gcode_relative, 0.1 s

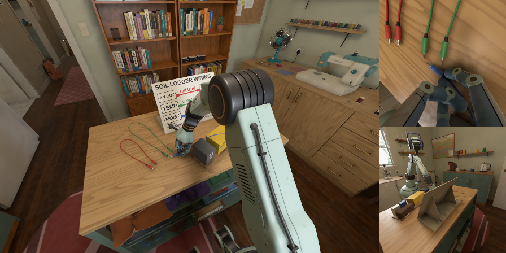R 487 -20 818, -1 38 -92, 1 -92 -38, 20, tips 0 28 101, 11 6 147, -10 6 147. Base. Camera 54 167 1413, 65 -38 -66, -51 -86 0

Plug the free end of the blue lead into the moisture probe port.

G91 G1 X0.0 Y0.0 Z0.0 A0.0 B0.0 C0.0 S16.9
M100 (index) -9.4 -4.7 -5.5
M100 (middle) 7.4 -4.1 -5.6
